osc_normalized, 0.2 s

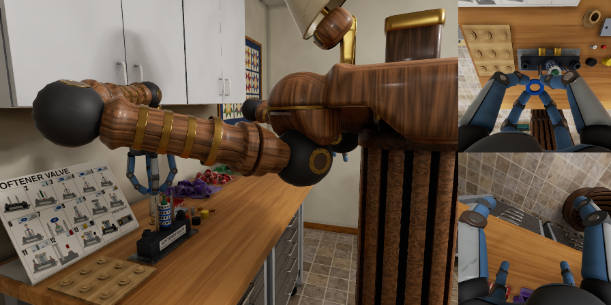R 248 -722 1133, 0 0 -100, 24 97 0, 195, tips 0 -110 179, 109 0 179, 0 109 179, -109 0 179. L 561 204 1164, 0 0 -100, 77 -63 0, 35, tips 0 28 178, 27 0 178, 0 -26 178, -27 0 178. Base. Camera -104 876 1411, 50 -85 -15, -87 -50 -3

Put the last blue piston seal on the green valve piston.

[-0.001, -0.004, -0.003, 0.000, 0.000, 0.000, -1.00, 0.000, 0.000, 0.000, 0.000, 0.000, 0.000, 0.000, 0.000, 0.000, 0.000, 0.000, 0.000, 0.043, -0.211, -0.018, 0.000, 0.000, 0.000, 0.80, 0.000, 0.000, 0.000, 0.000, 0.000, 0.000, 0.000, 0.000, 0.000, 0.000, 0.000, 0.000, 0.000, 0.000, 0.000]
